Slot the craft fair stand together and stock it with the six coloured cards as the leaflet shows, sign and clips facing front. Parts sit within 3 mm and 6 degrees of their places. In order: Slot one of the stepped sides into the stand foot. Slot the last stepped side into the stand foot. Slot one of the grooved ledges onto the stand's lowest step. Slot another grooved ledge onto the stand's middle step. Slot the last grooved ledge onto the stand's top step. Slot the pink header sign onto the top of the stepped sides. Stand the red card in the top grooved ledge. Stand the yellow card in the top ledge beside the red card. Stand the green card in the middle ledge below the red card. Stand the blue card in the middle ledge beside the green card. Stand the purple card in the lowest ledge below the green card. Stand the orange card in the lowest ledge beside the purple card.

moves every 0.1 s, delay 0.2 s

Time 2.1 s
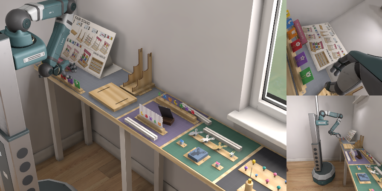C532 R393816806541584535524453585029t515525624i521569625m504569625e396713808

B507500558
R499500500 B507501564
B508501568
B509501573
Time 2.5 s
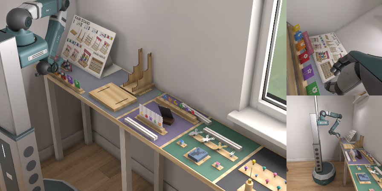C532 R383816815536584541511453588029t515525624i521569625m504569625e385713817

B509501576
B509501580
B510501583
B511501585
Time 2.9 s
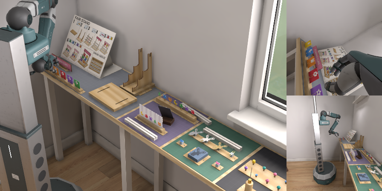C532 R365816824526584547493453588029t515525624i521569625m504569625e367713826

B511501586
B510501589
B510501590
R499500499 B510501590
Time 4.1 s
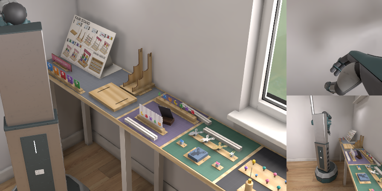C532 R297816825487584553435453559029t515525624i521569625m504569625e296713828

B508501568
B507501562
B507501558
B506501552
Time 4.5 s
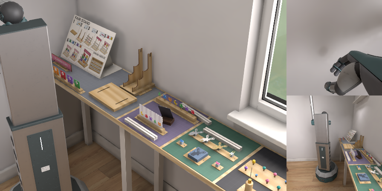C532 R279816816476584549424453544029t515525624i521569625m504569625e278713819

B506501547
B505501540
R501499500 B504501534
B503501527
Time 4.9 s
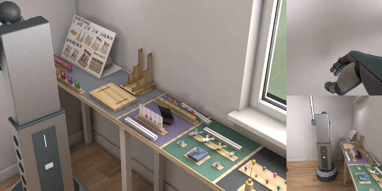C532 R267816807469584544418453532029t515525624i521569625m504569625e266713810

B502501520
B501501513
R500500501
B498501502
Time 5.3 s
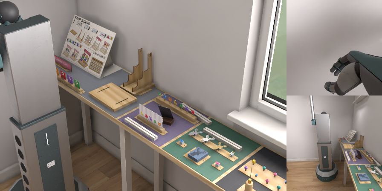C532 R262815802466584542416453525029t515525624i521569625m504569625e260713805

B492501500
B485501501
B478501503
B472500505
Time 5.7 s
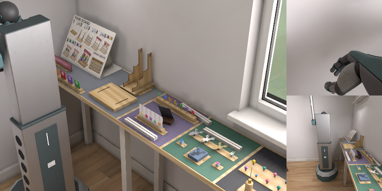C532 R262816801466584542415453525029t515525624i521569625m504569625e261713803

B466500506
B460500506
B454500505
B449500506
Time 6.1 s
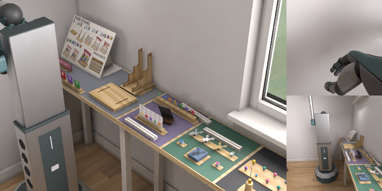C532 R271816792466584542416453525029t515525624i521569625m504569625e271713793

R501500499 B444499506
B439499506
B435499504
B432499502
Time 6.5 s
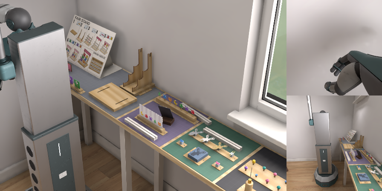C532 R284816778466584542415453525029t515525624i521569625m504569625e282713781

B429499502
B426499501
B424499501
B423499500
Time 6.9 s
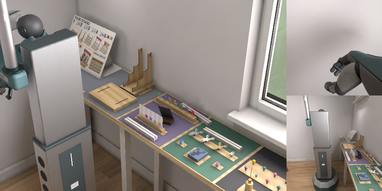C532 R305816755465584542415453525029t515525624i521569625m504569625e306713754

B422499500
B423499499
B423499498
B424499498
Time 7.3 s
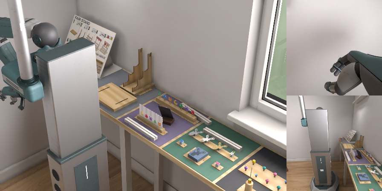C532 R326816731465584542415453524029t515525624i521569625m504569625e327713730

B426500498
B428500498
B431500498
B435500500
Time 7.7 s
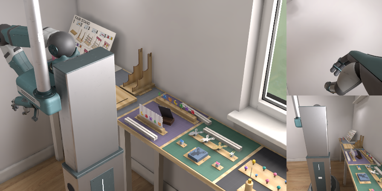C532 R347816708465584542415453525029t515525624i521569625m504569625e348713708

B438500499
B442500499
B447500500
B453500500
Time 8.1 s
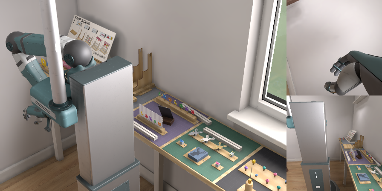C532 R366816689465584542415453525029t515525624i521569625m504569625e366713689

B459500500
B465500500
B471500500
B477500500
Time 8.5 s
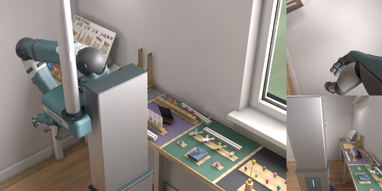C532 R377816676465584542415453525029t515525624i521569625m504569625e375713679

B484500500
B491500500
hold
hold
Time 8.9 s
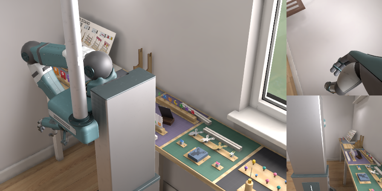C532 R384816669465584542415453525029t515525624i521569625m504569625e382713671

hold
hold
hold
R500501500
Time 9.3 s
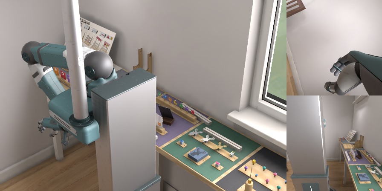C532 R384816668465584542415453525029t515525624i521569625m504569625e383713671

R500507500e500507500
R500515500e500515500
R500522500e500522500
R500527500e500527500
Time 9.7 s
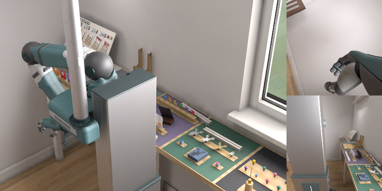C532 R384817668465584542415453525029t515525624i521569625m504569625e383714671

R500527500e500527500
R500525500e500525500
R500523500e500523500
R500522500e500522500
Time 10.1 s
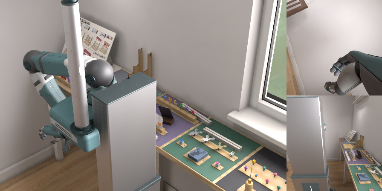C532 R384827668465584542415453525029t515525624i521569625m504569625e383724671

R500518500e500519500
R500510500e500511501
hold
hold
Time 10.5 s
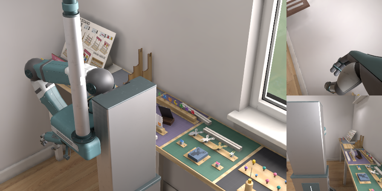C532 R384837668465584542415453525029t515525624i521569625m504569625e383734671

hold
hold
R502501502500501500500
R509500512502504499500
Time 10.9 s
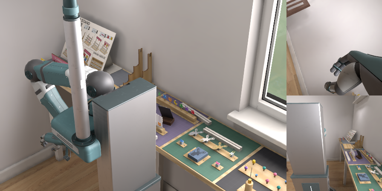C532 R384837668465584542415453525029t515525624i521569625m504569625e383734671

R517499525504508497500
R524498537505512496500
R529497544506514495500
R532497547506515494500
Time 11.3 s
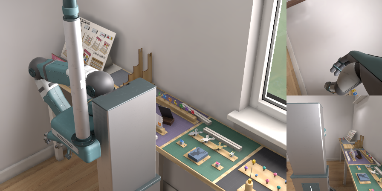C532 R390837677473583549417454531029t515525624i521569625m504569625e389734679

R533496548506515494500
R533497549506515493500
R533497549505514493500
R532497549505513493500
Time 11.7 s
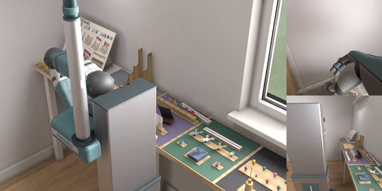C532 R403835697491580559421458545029t515525624i521569625m504569625e404729695

R533497549505512492500
R533497549504511492500
R533496549503510492500
R533496549503509492500
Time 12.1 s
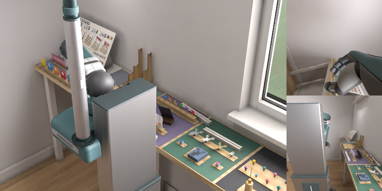C532 R415834715508576564425462554029t515525624i521569625m504569625e417724703

R533497549503508491500
R533497549503507491500
R533497548502507492500
R533496548502506492500
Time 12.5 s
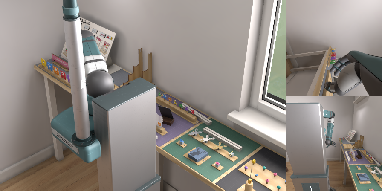C532 R430833738526571566428469562029t515525624i521569625m504569625e435716709

R533497548501505492500
R533497549501505491500
R533497549501504491500
R533497548501504491500
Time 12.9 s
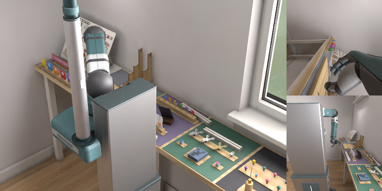C532 R442831756538566565430475567029t515525624i521569625m504569625e443713710

R533497548501503492500
R533497548500503492500
R532497548500502492500
R532496548500502491500
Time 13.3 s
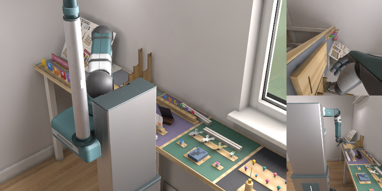C532 R456830776549560563431482570029t515525624i521569625m504569625e452713711

R532497548500502491500
R532497548500501492500
R531497547500501492500
R528498542500501493500
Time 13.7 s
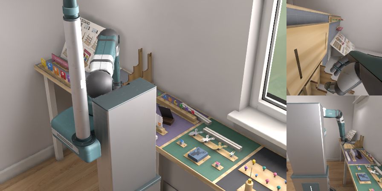C532 R470829796558553562431491572029t515525624i521569625m504569625e458717711

R523498535500500494500
R516498526500500495500
R511499519500500497500
R505500510500500498500
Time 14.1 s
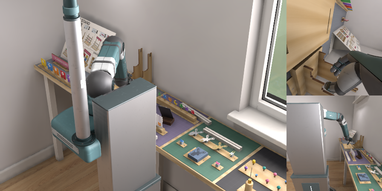C532 R481827813564547561431498573029t515525624i521569625m504569625e463726711

hold
R499499500
hold
hold
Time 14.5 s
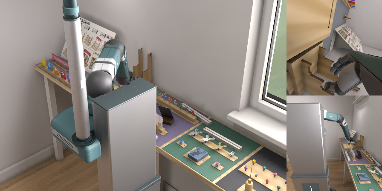C532 R483827816565546561431500573029t515525624i521569625m504569625e464730711

hold
R512501503500502499500
R524502506501503498500
R528505510504502496500
R523508513506501494500
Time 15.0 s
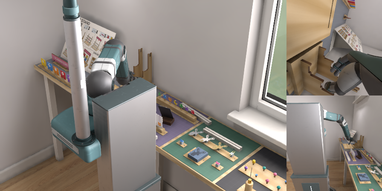C532 R486827817566545560432500574029t515525624i521569625m504569625e466732711

R516508512505500494500
R511505509504500495500
R508504506504500496500
R506503505503500497500
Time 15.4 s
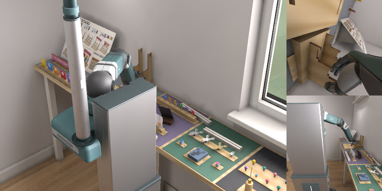C532 R494829822569537562433500575029t515525624i521569625m504569625e468742709

R503502503
hold
hold
Rt500505500i500495500m500495500
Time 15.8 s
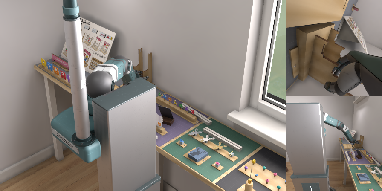C532 R497830824571532563434500575029t515525624i521569625m504569625e469749707

hold
Ri500495500m500495500
R500500500t500504500i500495500m500495500
Ri500495500m500495500
Rt500503500i500495500m500494500
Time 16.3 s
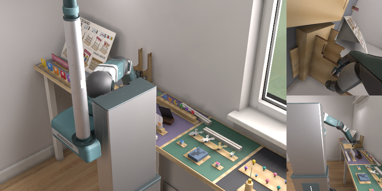C532 R497830824571532563434500575020t515530624i521564625m504564626e469749707

Rt500503500i500495500m500494500
Rt500504500i500495500m500494500
Rt500504500i500494500m500494500
Rt500504500i500494500m500495500
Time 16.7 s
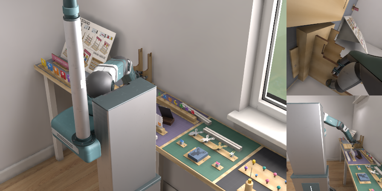C532 R497830824571532563434500575011t515533624i521559626m504558626e469749707

Rt499500500i500497500m500499499
Rt500505498i500498498m500498498
Rt501510497i499496497m500498498
Rt501513496i499494497m500497498
